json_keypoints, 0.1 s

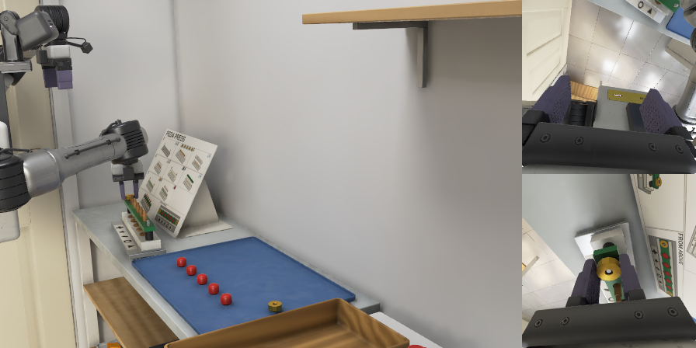R 520 202 103, 0 0 -100, 93 -36 0, 29. L 309 140 468, 0 0 -100, 0 -100 0, 94. Base. Camera -292 -1592 596, 58 78 -22, 80 -60 -3
{"right": {"points": [520.3, 201.7, 223.0, 497.4, 210.6, 103.1, 543.0, 193.0, 103.0]}, "left": {"points": [308.8, 139.9, 587.9, 308.7, 82.8, 467.9, 308.7, 196.8, 467.8]}, "base": [0.0, 0.0, 0.000]}

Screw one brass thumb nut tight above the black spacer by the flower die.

{"right": {"points": [521.3, 203.3, 222.0, 514.7, 211.0, 102.1, 527.8, 195.9, 102.0]}, "left": {"points": [309.2, 140.3, 588.3, 309.2, 83.3, 468.3, 309.2, 197.3, 468.3]}}
